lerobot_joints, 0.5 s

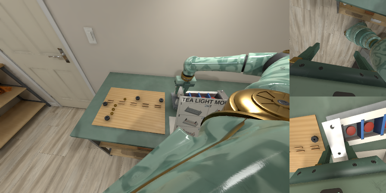R joints 83 94 -101 106 108 -81 76, 318 -518 989, 1 0 -100, -63 -78 -1, 43. L joints 106 68 -84 127 148 -125 60, 344 290 1197, 0 0 -100, -70 -72 0, 110. Torso joints 430. Base. Head -37 49. Camera 100 -47 1465, 53 -40 -75, -60 -80 0
{"right_j1.pos": 82.6, "right_j2.pos": 93.6, "right_j3.pos": -100.9, "right_j4.pos": 106.5, "right_j5.pos": 107.5, "right_j6.pos": -81.2, "right_j7.pos": 76.0, "right_grip.pos": 39, "left_j1.pos": 105.8, "left_j2.pos": 68.4, "left_j3.pos": -84.4, "left_j4.pos": 126.9, "left_j5.pos": 148.4, "left_j6.pos": -125.5, "left_j7.pos": 59.9, "left_grip.pos": 100, "t1.pos": 429.9, "forward.pos": 0.0, "left.pos": 0.0, "turn_left.pos": 0.0, "pan.pos": -37.1, "tilt.pos": 48.6}

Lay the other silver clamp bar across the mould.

{"right_j1.pos": 80.9, "right_j2.pos": 91.9, "right_j3.pos": -102.2, "right_j4.pos": 105.4, "right_j5.pos": 105.3, "right_j6.pos": -78.0, "right_j7.pos": 76.2, "right_grip.pos": 30, "left_j1.pos": 105.8, "left_j2.pos": 68.4, "left_j3.pos": -84.4, "left_j4.pos": 126.9, "left_j5.pos": 148.4, "left_j6.pos": -125.4, "left_j7.pos": 59.9, "left_grip.pos": 100, "t1.pos": 429.9, "forward.pos": -0.1, "left.pos": 0.0, "turn_left.pos": 0.0, "pan.pos": -37.1, "tilt.pos": 48.6}
